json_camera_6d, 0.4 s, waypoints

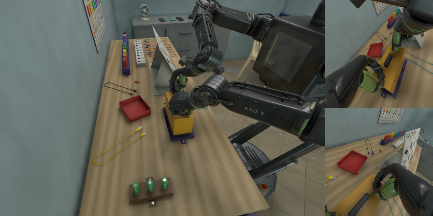R 60 -78 727, -23 82 52, -50 -56 66, 25, tips 16 27 124, 24 65 125, 7 69 126, -10 40 66, -22 40 59. L 81 12 624, 15 54 83, 85 35 -39, 23, tips 15 -27 124, 23 -65 125, 7 -65 125, -10 -40 66, -21 -39 60. Base. Camera 566, 0 -74 -67
{"right": {"position": [0.060, -0.078, 0.727], "rotation": [-0.834, 0.106, -0.541, -0.499, -0.563, 0.659], "gripper": 0.025, "thumb": [0.016, 0.027, 0.124], "index": [0.024, 0.065, 0.125], "middle": [0.007, 0.069, 0.126], "ring": [-0.010, 0.040, 0.066], "little": [-0.022, 0.040, 0.059]}, "left": {"position": [0.081, 0.012, 0.624], "rotation": [0.496, -0.765, 0.411, 0.855, 0.347, -0.385], "gripper": 0.023, "thumb": [0.015, -0.027, 0.124], "index": [0.023, -0.065, 0.125], "middle": [0.007, -0.065, 0.125], "ring": [-0.010, -0.040, 0.066], "little": [-0.021, -0.039, 0.060]}, "base": [0.000, 0.000, 0.000]}

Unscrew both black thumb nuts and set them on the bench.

{"right": {"position": [0.060, -0.078, 0.728], "rotation": [-0.711, 0.215, -0.669, -0.676, -0.472, 0.567], "gripper": 0.008, "thumb": [0.015, 0.033, 0.123], "index": [0.023, 0.061, 0.124], "middle": [0.006, 0.063, 0.124], "ring": [-0.010, 0.040, 0.064], "little": [-0.021, 0.040, 0.058]}, "left": {"position": [0.082, 0.012, 0.624], "rotation": [0.447, -0.784, 0.430, 0.884, 0.314, -0.347], "gripper": 0.005, "thumb": [0.017, -0.043, 0.119], "index": [0.022, -0.056, 0.123], "middle": [0.005, -0.056, 0.122], "ring": [-0.010, -0.041, 0.064], "little": [-0.021, -0.039, 0.059]}, "base": [0.000, 0.000, 0.000]}
